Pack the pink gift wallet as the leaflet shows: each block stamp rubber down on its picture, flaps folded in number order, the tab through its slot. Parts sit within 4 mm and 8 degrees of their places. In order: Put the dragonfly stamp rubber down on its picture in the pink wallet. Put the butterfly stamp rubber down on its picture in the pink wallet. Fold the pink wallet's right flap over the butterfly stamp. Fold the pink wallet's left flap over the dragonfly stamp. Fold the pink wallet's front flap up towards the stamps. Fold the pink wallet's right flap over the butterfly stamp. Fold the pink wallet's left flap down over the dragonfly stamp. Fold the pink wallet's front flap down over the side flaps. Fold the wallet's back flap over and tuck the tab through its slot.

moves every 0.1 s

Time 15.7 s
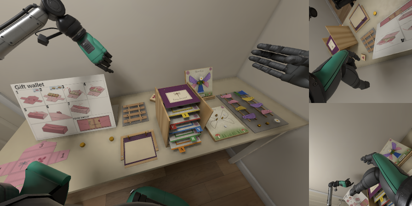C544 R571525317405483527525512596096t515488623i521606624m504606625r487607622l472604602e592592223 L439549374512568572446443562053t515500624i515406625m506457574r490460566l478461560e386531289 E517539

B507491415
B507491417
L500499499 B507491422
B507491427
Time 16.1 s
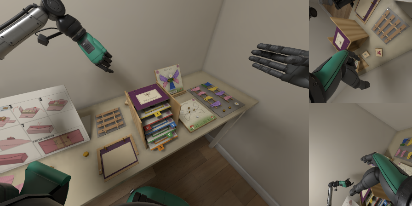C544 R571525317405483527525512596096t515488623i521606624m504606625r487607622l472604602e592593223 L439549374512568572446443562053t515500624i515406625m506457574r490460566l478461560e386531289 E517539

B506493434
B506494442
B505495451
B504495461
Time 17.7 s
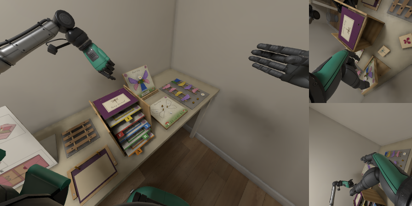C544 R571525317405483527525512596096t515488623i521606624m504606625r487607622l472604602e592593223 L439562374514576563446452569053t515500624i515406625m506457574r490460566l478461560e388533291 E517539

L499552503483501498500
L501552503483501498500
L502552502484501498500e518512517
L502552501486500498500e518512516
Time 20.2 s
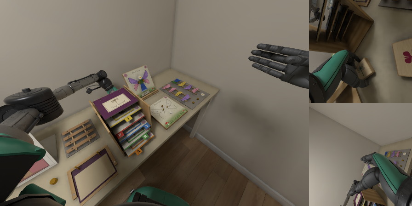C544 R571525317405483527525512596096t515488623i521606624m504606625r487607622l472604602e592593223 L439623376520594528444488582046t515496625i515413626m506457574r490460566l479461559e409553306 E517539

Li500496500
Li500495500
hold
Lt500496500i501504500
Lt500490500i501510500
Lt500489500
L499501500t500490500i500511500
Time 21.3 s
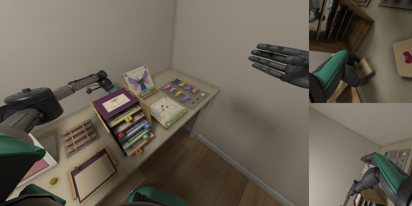C544 R571525317405483527525512596096t515488623i521606624m504606625r487607622l472604602e592593223 L439623375520594528444488582033t515487624i515421625m506457573r490460565l479461558e409553306 E517539

Lt501485498i502516498m500500497r500500497
Li501516498m500500497r500500497l501499497
Lm500500497
Lm500500497r500500497
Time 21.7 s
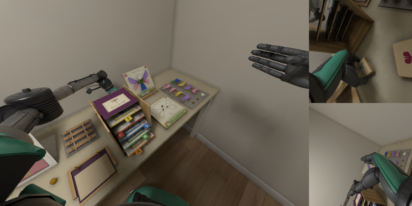C544 R571525317405483527525512596096t515488623i521606624m504606625r487607622l472604602e592593223 L439623375520594528444488582032t515486624i515422625m506456569r490460561l479460554e409553306 E517539

Lm500500497r500499497l500500498
hold
Lm500500497r500499497l500499498
hold
L501499500
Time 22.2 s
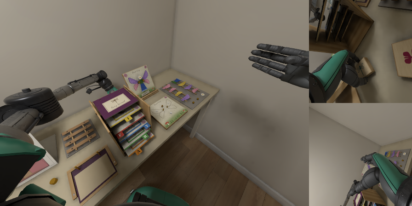C544 R571525317405483527525512596096t515488623i521606624m504606625r487607622l472604602e592593223 L439623375520594528444488582032t515486624i515422625m506456565r490459557l479459552e409553306 E517539

L502496498501499500500m500499498r500499499l500499499e493494499
L503489496501497500500
L504480494500494501500
L502473493500488502500t500485498r499499499
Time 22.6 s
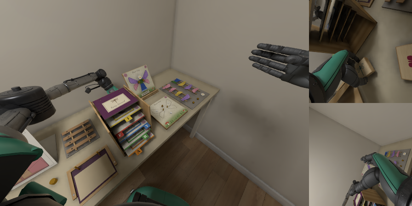C544 R571525317405483527525512596096t515488623i521606624m504606625r487607622l472604602e592592223 L440619374518594529441487580032t515486624i515422625m506455563r490458556l478458551e404550304 E517539

L499468495500483502500
L494466497500480502500
L491466499500480503500
L488467500500480503500
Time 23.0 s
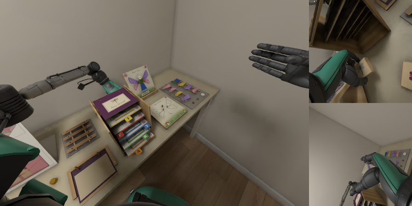C544 R571525317405483527525512596096t515488623i521606624m504606625r487607622l472604602e592592223 L438607373507595532423484562032t515486624i515422625m506455563r490458556l478458551e395544298 E517539

L487466500500481503500
L485466499500481502500
L484465498500480502500
L482465495500480502500
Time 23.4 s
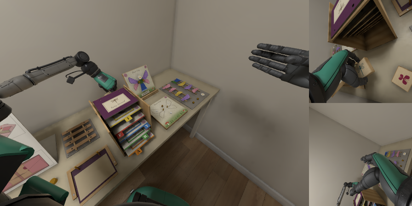C544 R571525317405483527525512596096t515488623i521606624m504606625r487607622l472604602e592593223 L431593372494594532410481539032t515486624i515422625m506455563r489458556l478458551e388539292 E517539

L482465492500480502500
L482465486501480501500
L483464479501480500500
L485465468502481500500
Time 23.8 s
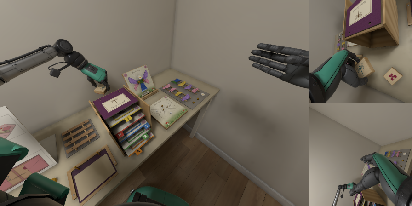C544 R571525317405483527525512596096t515488623i521606624m504606625r487607622l472604602e592592223 L425580368485594531403479516032t515486624i515422625m506455563r489458556l478458551e381535281 E517539

L487466461503481499500
L490469456503481499500
L493472457502481499500e486494453
L495479467501485500500
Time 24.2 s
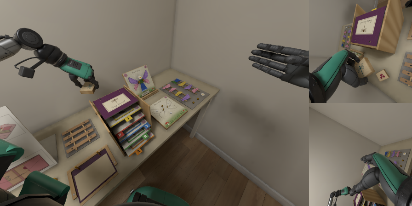C544 R571525317405483527525512596096t515488623i521606624m504606625r487607622l472604602e592593223 L419566350477593529403480485032t515486624i515422625m506455563r489458556l478458551e373531262 E517539

L496486481500489500500
L498494492499494501500
hold
L500500500
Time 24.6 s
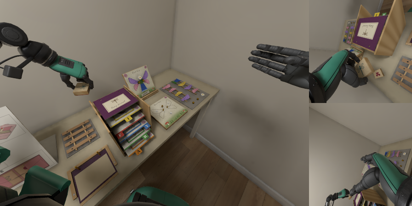C544 R571525317405483527525512596096t515488623i521606624m504606625r487607622l472604602e592593223 L418563345473593526405479475032t515486624i515422625m506455563r489458556l478458551e372531257 E517539

hold
hold
B500500502
B502499509
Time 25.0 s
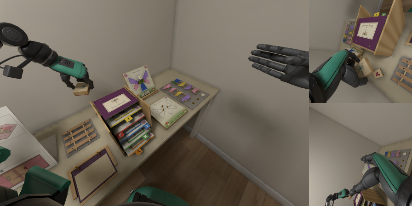C544 R571525317405483527525512596096t515488623i521606624m504606625r487607622l472604602e592593223 L418563345473593526405479475032t515486624i515422625m506455563r489458556l478458551e372531257 E517539

B504497519
B506495531
B507494541
B509493551
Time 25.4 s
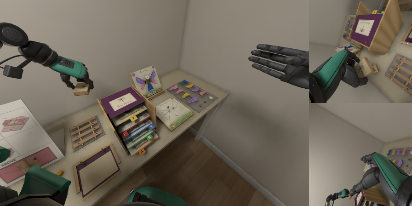C544 R571525317405483527525512596096t515488623i521606624m504606625r487607622l472604602e591593221 L418563345473593526405479475032t515486624i515422625m506455563r489458556l478458551e372531259 E517539

B510492559
B512491567
B513490573
B514489578
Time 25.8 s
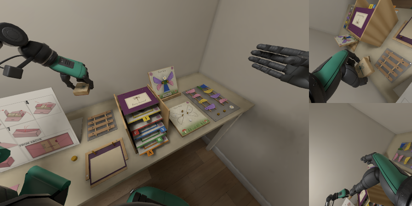C544 R571525317405483527525512596096t515488623i521606624m504606625r487607622l472604602e591593220 L418563345473593526405479475032t515486624i515422625m506455563r489458556l478458551e373531260 E517539

B515488582
B516488585
B516488587
B516489587
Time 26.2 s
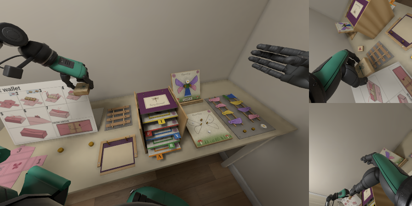C544 R571525317405483527525512596096t515488623i521606624m504606625r487607622l472604602e592593223 L418563345473593526405479475032t515486624i515422625m506455563r489458556l478458551e372531257 E517539

B516489585
B515489581
B514489577
B513490571
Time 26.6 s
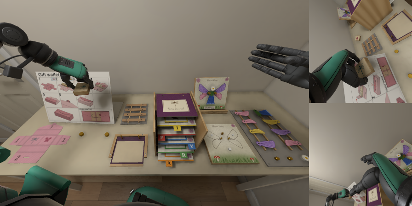C544 R571525317405483527525512596096t515488623i521606624m504606625r487607622l472604602e591593220 L418563345473593526405479476032t515486624i515422625m506455563r489458556l478458551e372531260 E517539

B511491565
B510492556
B508493548
B507495538
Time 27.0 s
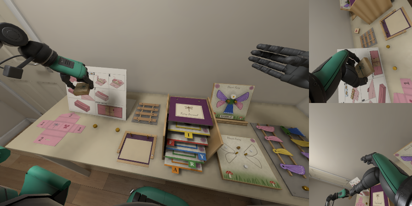C544 R571525317405483527525512596096t515488623i521606624m504606625r487607622l472604602e592593222 L418563345473593526405479475032t515486624i515422625m506455563r489458556l478458551e372531258 E517539

B505496528
B503497516
hold
hold
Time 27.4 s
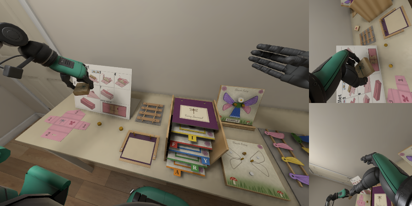C544 R571525317405483527525512596096t515488623i521606624m504606625r487607622l472604602e592593223 L418563345473593526405479476032t515486624i515422625m506455563r489458556l478458551e372531257 E517539

hold
hold
hold
hold
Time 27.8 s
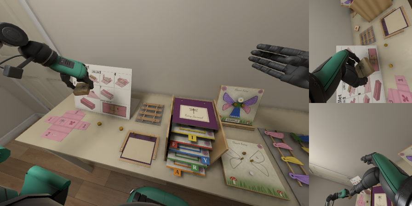C544 R571525317405483527525512596096t515488623i521606624m504606625r487607622l472604602e592593223 L418563345473593526405479475032t515486624i515422625m506455563r489458556l478458551e372531257 E517539

hold
L493506499500497500500
L483514500500493499500
L471524500501487498500
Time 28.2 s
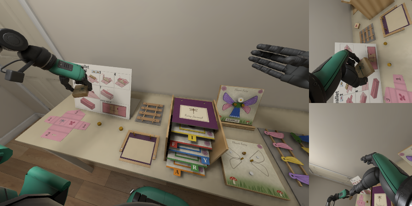C544 R571525317405483527525512596096t515488623i521606624m504606625r487607622l472604602e592593223 L413566345472593524407480470032t515486624i515422625m506455563r489458556l478458551e372530255 E517539

L462531501501483498500
L457535500501481499500
L457534501501480499500
L458533501501480498500
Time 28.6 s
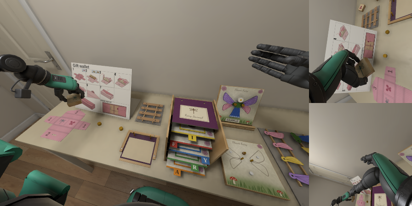C544 R571525317405483527525512596096t515488623i521606624m504606625r487607622l472604602e592593223 L396580346469593517418483446032t515486624i515422625m506455563r489458556l478458551e371529247 E517539

L459532501501480498500e500501490
L459531501501481499500
L460530501501481499500
L460531501501480499500
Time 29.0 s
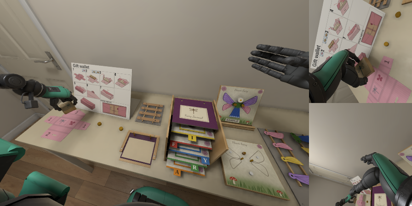C544 R571526317405483527525512596096t515488623i521606624m504606625r487607622l472604602e592593223 L380593346467594509435485425032t515486624i515422625m506455563r489458556l478458551e371529244 E517539

L461530501502480499500
L461530502502480500500
L461531502501481500500
L460532502501481500500
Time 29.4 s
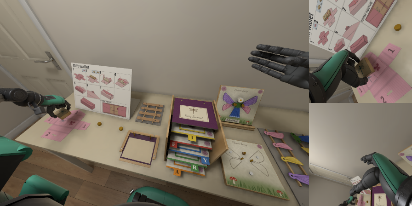C544 R571526317405483527525512596096t515488623i521606624m504606625r487607622l472604602e592593223 L366604347467594503456487411032t515486624i515422625m506455563r489458556l478458551e371529246 E517539

L460532502502482499500
L466526502502485500500
L475519501501490500500
L486511501500495500500
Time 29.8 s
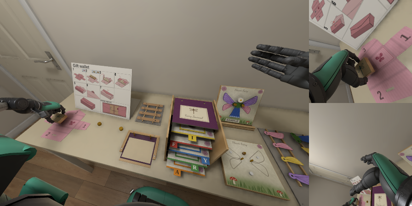C544 R571526317405483527525512596096t515488623i521606624m504606625r487607622l472604602e592593223 L352615347468595497475489404032t515486624i515422625m506455563r489458556l478458551e372530252 E517539

L493505501500498500500
hold
hold
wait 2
L500502501500499500500
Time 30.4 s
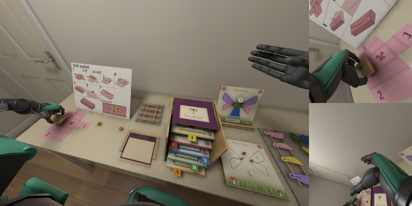C544 R571526317405483527525512596096t515488623i521606624m504606625r487607622l472604602e592593223 L350617348468595497477489403032t515486624i515422625m506455563r489458556l478458551e372531253 E517539

L500505502
L499508503
L499508504
L500508503
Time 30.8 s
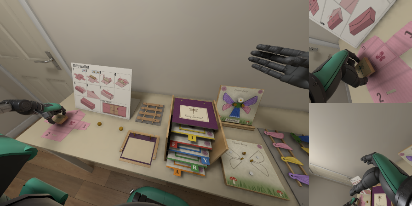C544 R571526317405483527525512596096t515488623i521606624m504606625r487607622l472604602e592593223 L350620349468595496478489403032t515486624i515422625m506455563r489458556l478458551e372532255 E517539

L500507501
L500506500
L500505499
L500504499
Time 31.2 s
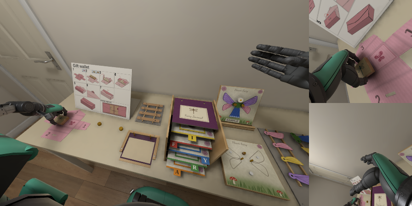C544 R571526317405483527525512596096t515488623i521606624m504606625r487607622l472604602e592593223 L350622349468595496477489403032t515486624i515422625m506455563r489458556l478458551e372532257 E517539

L500503500
L500501500
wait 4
L500501500
hold
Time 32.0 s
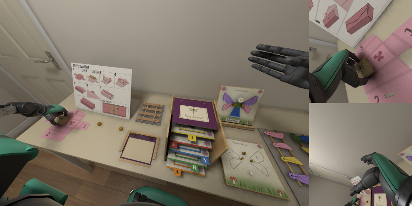C544 R571526317405483527525512596096t515488623i521606624m504606625r487607622l472604602e592593223 L350623349468595497478489403032t515486624i515422625m506455563r489458556l478458551e372532257 E517539

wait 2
L500502500
L498502499
L495501497
L492501495
L489502493
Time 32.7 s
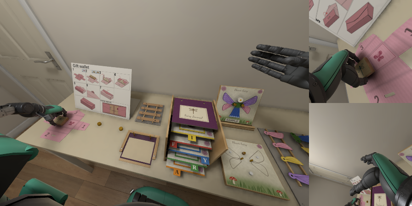C544 R571526317405483527525512596096t515488623i521606624m504606625r487607622l472604602e592593223 L348623349468595497477489403032t515486624i515422625m506455563r489458556l478458551e372532257 E517539

L487502492
L485501491
L484501491
L484502491
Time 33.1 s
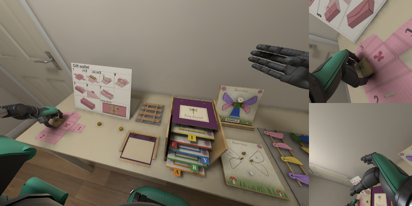C544 R571526317405483527525512596096t515488623i521606624m504606625r487607622l472604602e592593223 L343623346469595497477489403032t514486624i515422625m506455563r489458556l478458551e372532255 E517539

L483502490
L482501489
L481501489
L481502489
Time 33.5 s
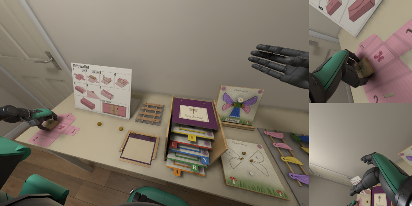C544 R571526317405483527525512596096t515488623i521606624m504606625r487607622l472604602e592593223 L337623342469595497477490403032t514486624i515422625m506455563r489458556l478458551e372533254 E517539

L482502490
L482501490499499501500
L482501490
L484502490
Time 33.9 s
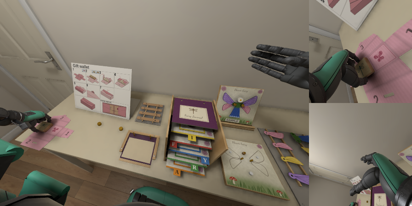C544 R571526317405483527525512596096t515488623i521606624m504606625r487607622l472604602e592593223 L331623339468595497478489403032t514486624i515422625m506455563r489458556l478458551e371534252 E517539

L485502491
L486501491
L487501493499500500500
L489501494
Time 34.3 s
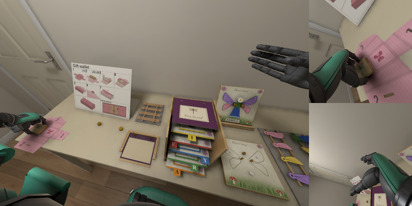C544 R571526317405483527525512596096t515488623i521606624m504606625r487607622l472604602e592593223 L325623335468595497478489403032t514486624i515422625m506455563r489458556l478458551e371536252 E517539

L493502496
hold
hold
hold
L499500500500500500500
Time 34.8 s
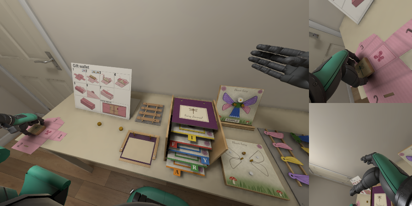C544 R571526317405483527525512596096t515488623i521606624m504606625r487607622l472604602e592593223 L323623334468595497478489403032t514486624i515422625m506455563r489458556l478458551e371536252 E517539

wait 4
Lt501490499i501510499
Lt500498500i500502500
Lt500501500i500499500
Lt500501500i500498500
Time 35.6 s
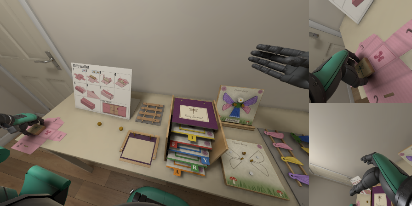C544 R571526317405483527525512596096t515488623i521606624m504606625r487607622l472604602e592593223 L323623334468595497478489403034t514487624i515421625m506455563r489458556l478458551e371536251 E517539

Lt500502500i500498500
Lt500502500i500497500
Lt500506500i500492500m500501503r500501502l500501501
Lt501510500i501486500m500500506r501503503l501503503
Lt501508500i501484499m500500506r500502506l501502505
